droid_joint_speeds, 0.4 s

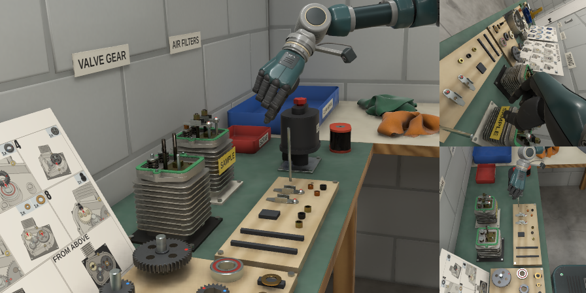R joints 56 79 -64 109 113 -50 -83, 489 -252 1004, 41 3 -91, -2 100 3, 6, tips 15 31 125, 15 62 126, 7 43 74, -10 40 66, -22 39 59. Torso joints 756. Base. Camera 176 746 1240, 38 -88 -28, -92 -39 -5

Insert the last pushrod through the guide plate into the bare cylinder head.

[-0.19, 0.28, 0.02, -0.11, 0.35, 0.00, -0.54, 0.93, 0.000, 0.000, 0.000, 0.000, 0.000, 0.000, 0.000, 0.000, 0.000, 0.000, 0.000, 0.000, 0.000, 0.000, 0.000, 0.000, 0.000, 0.000, 0.000]
